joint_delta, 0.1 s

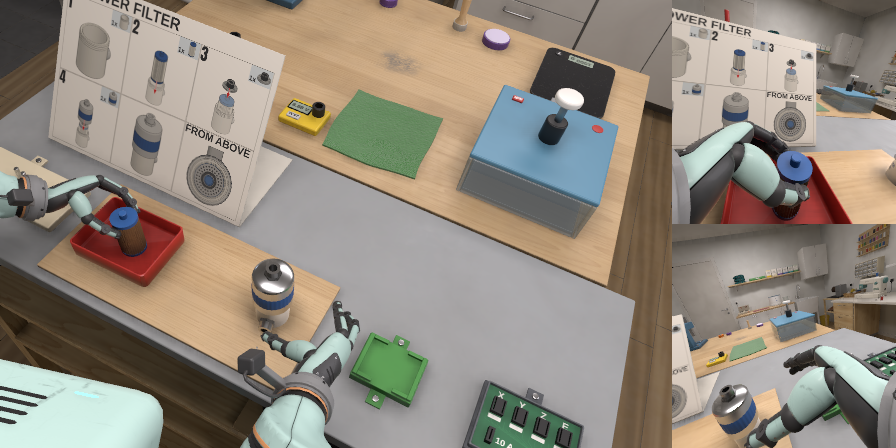R joints 34 4 -33 142 30 -128 140, 430 -17 150, 49 69 -53, 81 -58 0, 81, tips 13 -9 103, 18 88 104, 3 89 106. L joints 5 93 -12 112 -53 20 -169, 479 328 80, 14 -80 -58, -99 -17 0, 35, tips 13 -10 104, 18 -58 106, 3 -59 105. Torso joints 219. Base. Camera 126 -155 778, 58 22 -78, 47 -88 10

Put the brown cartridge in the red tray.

R501498501500501498500499t500500500i500499500m500500500 L504510494503500495510485t500490500i499508498m500503499 B500500500
